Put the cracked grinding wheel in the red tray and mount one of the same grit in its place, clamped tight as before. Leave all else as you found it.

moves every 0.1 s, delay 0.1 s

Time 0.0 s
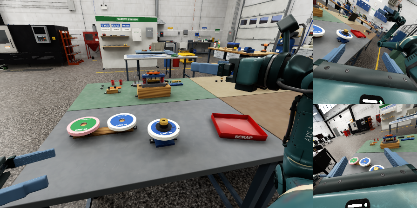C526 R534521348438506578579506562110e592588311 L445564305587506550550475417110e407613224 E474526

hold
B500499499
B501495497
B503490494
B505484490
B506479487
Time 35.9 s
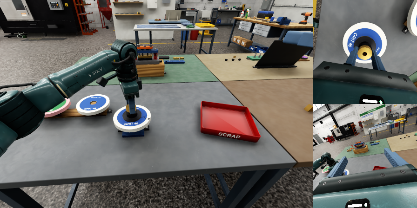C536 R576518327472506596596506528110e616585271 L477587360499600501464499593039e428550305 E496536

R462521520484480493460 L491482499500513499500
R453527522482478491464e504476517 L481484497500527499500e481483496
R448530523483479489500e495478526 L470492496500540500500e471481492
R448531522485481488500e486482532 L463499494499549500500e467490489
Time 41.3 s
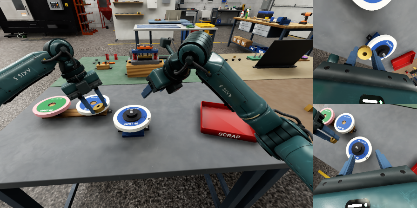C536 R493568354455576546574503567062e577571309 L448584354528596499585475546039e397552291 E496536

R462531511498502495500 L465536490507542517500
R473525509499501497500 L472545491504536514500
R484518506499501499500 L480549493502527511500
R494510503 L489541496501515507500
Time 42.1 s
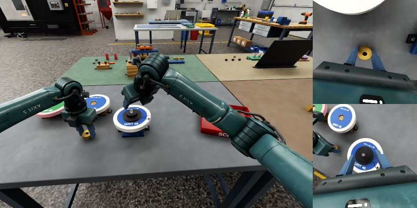C536 R478581358462581545576500565062e561572311 L432614349500600500598500480039e392559285 E496536

hold
hold
R494500502501500500500 L500502500500500500519
R489502504501500501500
R491509503501500501500
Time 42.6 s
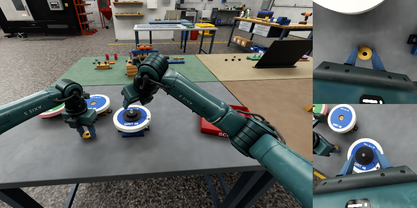C536 R477581359462580545576500565062e560572311 L432614349500600500598500480039e392560285 E496536

R496517502
R499520501
R500519500
R500516500
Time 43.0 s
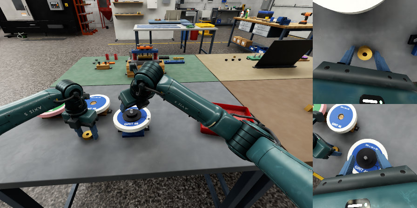C536 R474587360461580546576500565062e560575310 L432615349500600500598500480058e392560285 E496536

R500512500
hold
R500502500
hold
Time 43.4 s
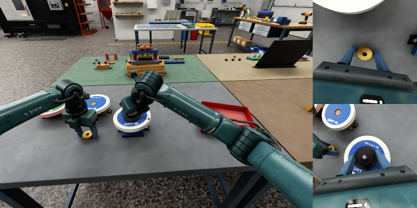C536 R474592360461580546576500565062e560577309 L432615349500600500598500480058e392560285 E496536

hold
R500500500500500500460
R500500500500500500460
R500500500500500500460
R500500500500500500460
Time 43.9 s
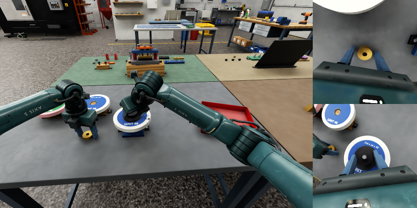C536 R474593360461580546576500565043e560577309 L432615349500600500598500480058e392560285 E496536

R500500500500500500460
R500500500500500500490
R500494500500500500490 L500493500
R500484500500500500490 L500480500
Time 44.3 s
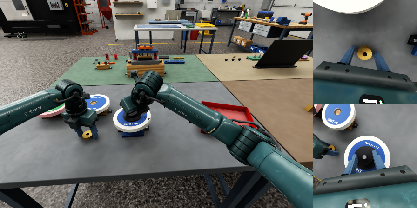C536 R474592360461580546576500565043e560577309 L432615349500600500598500480058e392560285 E496536

R501474500 L499469502505508498500
R502471500 L496462504513521495500
R513474502501501500500 L494466506520530494500
R531479505500503500500e519496501 L493475507524534495500
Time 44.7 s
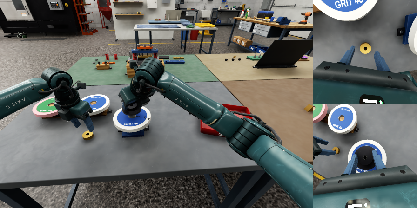C536 R475583360461580546576500565043e560573310 L431601350506599513592500460058e388556282 E496536

R547490509499504500500e531503496 L493485508526534497500
R556504510499504500500 L493488508528533498500
R555519509500504500500 L492490508530531500500
R549533507500504499500 L492492508532529502500
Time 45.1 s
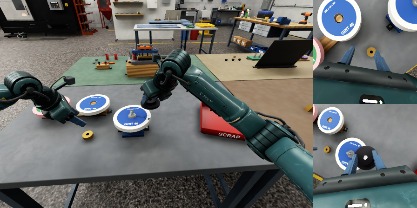C536 R496581364464580548580500560043e572573309 L428594354524587543562521424058e377556268 E496536

R539543505500503499500 L491494508534526504500
R529550504500502500500 L490495509535522507500
R518547502500502500500 L490496509536518509500
R509539501 L489497509538515512500
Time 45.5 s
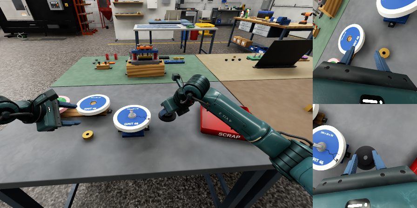C536 R511601366466580549582500557043e587582300 L424592358539560570530564429058e371557252 E496536

R502525500 L489498509535510513500
R500515499 L490499508529504512500
R501508500 L493500508524502510500
R501506500 L496502508521502509500
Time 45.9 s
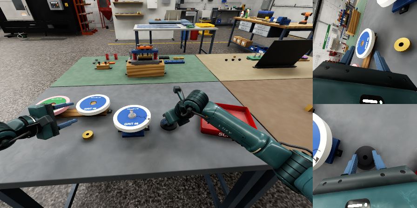C536 R512611366467580549583500556043e589587296 L419591361540529587508593465058e369560245 E496536

L496506509518499509500
L495510509514497508500
L495508505508498505500
L498502502
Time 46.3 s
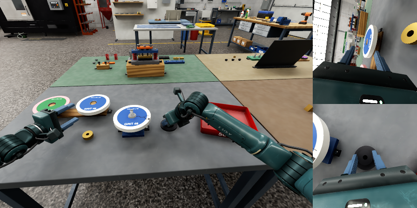C536 R513612366466580549583500556043e589587295 L418594365537512592497599489058e374576243 E496536

hold
hold
hold
R499501500500500500519
hold
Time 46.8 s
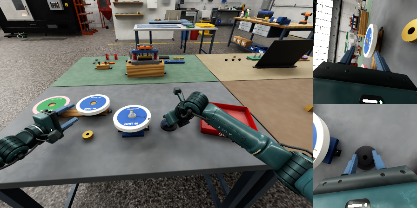C536 R512612366466580549583500556043e589587295 L417594365536511592496599490058e375577243 E496536

hold
hold
R500498499
R500489499
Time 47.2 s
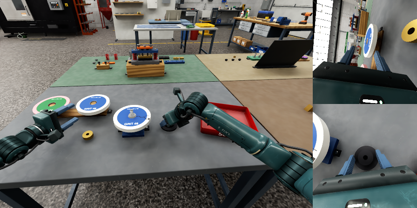C536 R512612366466580549583500556062e589587295 L417594365536511592496599490058e375577243 E496536

R500480499501497499500
R497475496508487498500
R494475493515476496500
R491479491522469495500
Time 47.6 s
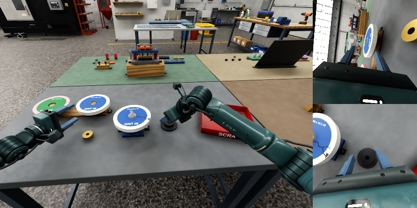C536 R511604365462577551574493566062e591585296 L417595365536511592496599490058e375577243 E496536

R488485490527466495500
R488490489530466495500
R488492488532467495500
R489493487535470495500
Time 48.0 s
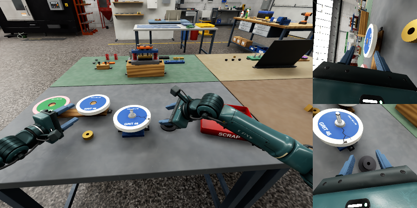C536 R507597360440558555534456583062e600583291 L417594365536511592496599490058e375577243 E496536

R490494486536473496500
R490495485538476498500
R490495484539479499500
R489495484541483499500
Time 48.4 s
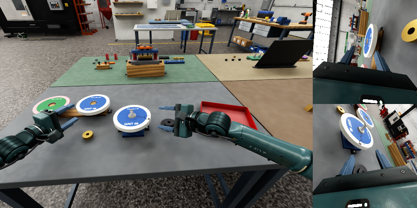C536 R502595353421530553503415553062e608582284 L417594365536511592496599490058e374577243 E496536

R489496486539487500500
R488500489530491501500
R489501494519495502500
R492501498510498501500
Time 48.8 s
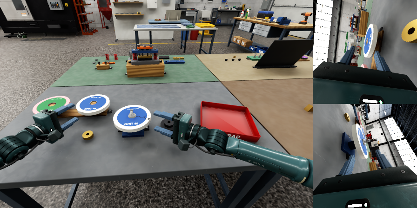C536 R497594347412503548499400506062e610583282 L417594365536511592496599490058e374577243 E496536

hold
hold
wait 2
R493507501501500501490 L502506505501500500494
R485513501 L504512511
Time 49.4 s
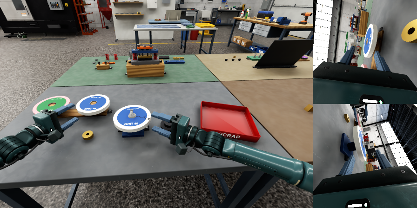C536 R496594347412500547500400500062e608585282 L417594365536511592496599490058e375577243 E496536

R480511505500500501500 L506514516
R479505509 L507511518
R481502510 L507507518
R485500508 L507504518
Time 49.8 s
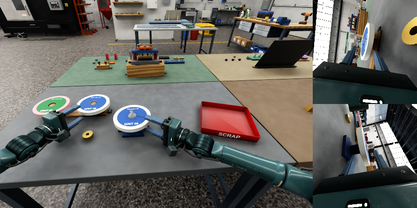C536 R488598349412498547501400499052e601591284 L420600371536510593496599491052e378581249 E496536

R492500504 L506502515
L504501512
R500500500 L502500507
hold
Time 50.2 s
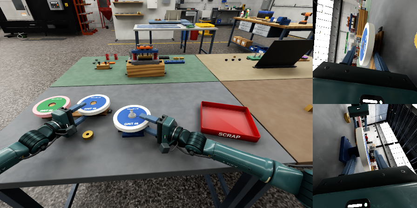C536 R484598352412499547501400499052e597592286 L423601378537510592496599491052e381581256 E496536

hold
hold
R500500500500500500460 L500500500500500500460
R500500500500500500460 L500500500500500500460
R500500500500500500460 L500500500500500500460
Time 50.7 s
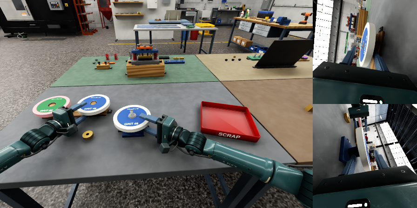C536 R484598352412499547501400499052e597592286 L423601378537510593496599491051e381581256 E496536

R500500500500500500460 L500500500500500500460
R500500500500500500466
hold
R500499500
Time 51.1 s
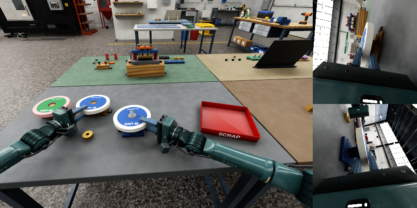C536 R484598352412499547501400499016e597592286 L423601378537510593496599490017e381581256 E496536

hold
R500495500
R500488500
R500479500 L500497499
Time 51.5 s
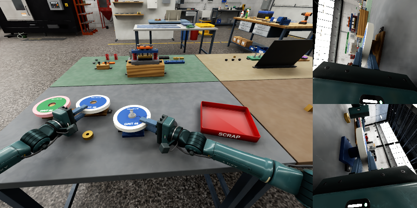C536 R484598352412500547500400500016e597591287 L423600378537509593496600492016e381582256 E496536

R500473500 L500488499
R501470500502500503500 L504476497
R504468500501501502500 L512462494502503499500
R515471502500503501500 L523458489505506498500
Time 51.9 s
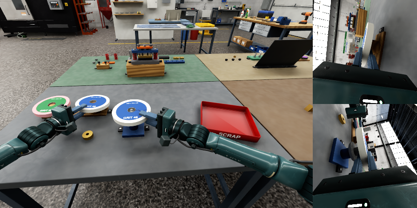C536 R485589352412500547500400500016e598589287 L423597378536513592495599488016e380579255 E496536

R533478506499505499500 L533465483505509498500
R548486509498508497500 L542475479505511498500
R557489510497510495500 L546481476505512498500
R559493509496510495500 L547487475504512497500
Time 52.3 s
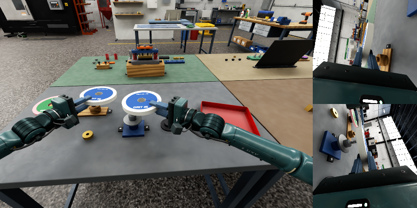C536 R500579355417507555495400504016e611581282 L439582370550508586496600493016e377574255 E496536

R560493510497511495500 L546491474504512497500
R560496510496511495500 L546495474504513497500
R561498510496511496500 L546500474504513497500
R562499510496512496500 L539502478503510498500
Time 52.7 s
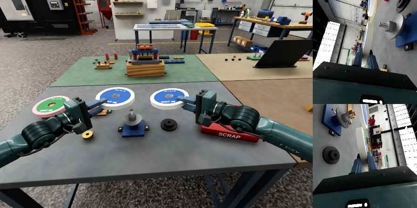C536 R523578359426518565487402512016e621572274 L457580360563504577498600497016e377574256 E496536

R561500508495512496500 L527506484502507498500
R562501508495512495500 L515505490502504498500
R562503508495512495500 L506502496
R561506506495512496500
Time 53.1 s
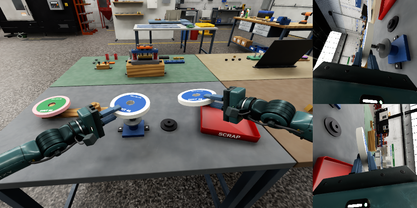C536 R549580363441530575482405524016e630560263 L469583353572501569499600500016e379577258 E496536

R558509505495512497500
R548513504495510497500 L500498499
R531515503497506498500
R515512501500503500500
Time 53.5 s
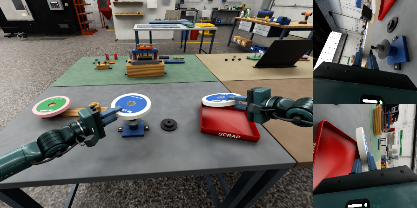C536 R573585366457541580481409536016e633553256 L470583352572501569499600499016e380578258 E496536

R505505500501501500500
R502499499
hold
hold
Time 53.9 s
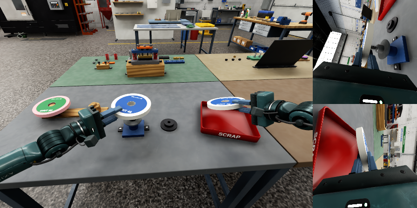C536 R578589366459543581481410538016e633552255 L470583352572501569499600499016e380578258 E496536

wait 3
R500497500 L500497499
hold
R500497499
R500497499
hold
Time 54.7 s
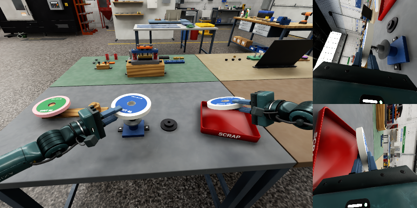C536 R577588366459543581481410538016e633552255 L470583352572501569499600499016e380578258 E496536

R500499500 L499499499
R498509502 L498509498502501498500
R497520504 L498519497
R498525503502500500500 L498522498
R500523501 L500518498
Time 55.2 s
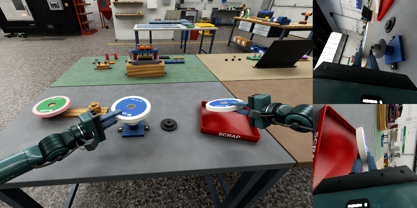C536 R577593367459543581481410538016e633555257 L469587352573500569500600500016e380578257 E496536

R500517499 L500514498
R500510499 L500513499501500498500
R500504500 L500513499
L500509499
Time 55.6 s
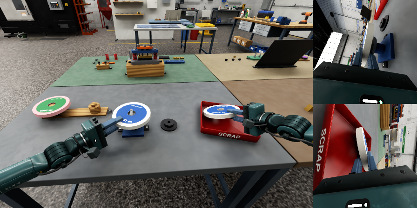C536 R576602367459542581481409537016e632558258 L469595351572499569501600500016e381581257 E496536

L500505499
hold
hold
R500500500499500500540 L500501499500500500540
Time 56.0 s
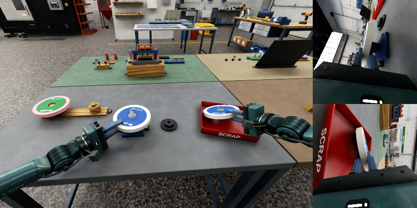C536 R576602368459541581481409537016e632559258 L469598352572499569501600501016e382582257 E496536

R500500500499500500540 L500501499500500500540
R500500500499500500540 L500501499500500499540
hold
hold
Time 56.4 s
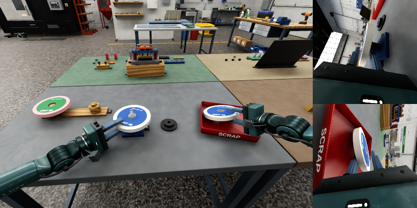C536 R576602368459542581481409538040e632559258 L469598351572499569501600501036e382583257 E496536

hold
hold
hold
R501501498498500499500 L495500496
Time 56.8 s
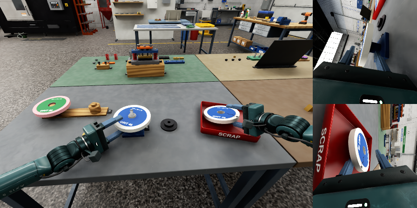C536 R576602368459542581481409538062e632559258 L469598351572498569502600501058e382583257 E496536

R502503497494501497500 L486500488
R502504495491500495500 L482498483e488492481
R501506494490500495500e500493504 L483496484e488491482
R502506493489500495500 L485492489491498499500
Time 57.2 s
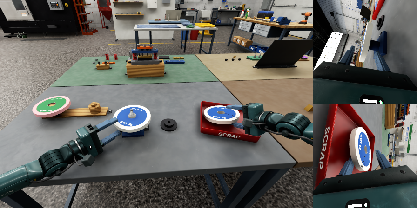C536 R577603367461550577478413545062e632558259 L464598347572499569502600500058e379580252 E496536

R503505493489500495500 L484488496477496496500
R503506492490500496500 L484488502466493493500
R504505493491500496500 L484493505461490491500
R504503492492500496500 L485497504459488491500
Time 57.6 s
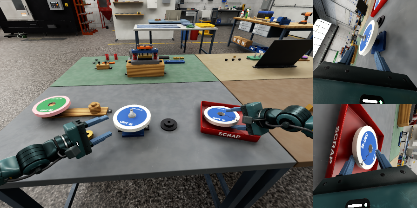C536 R578606364466564569471423557062e632556261 L458594345569516571508595471058e373568249 E496536

R503498492494500497500 L484499504459485491500
R503492492496500498500 L485501504459482492500
R503488493 L485502504460479493500
R500482495499501501500 L484502504461476494500
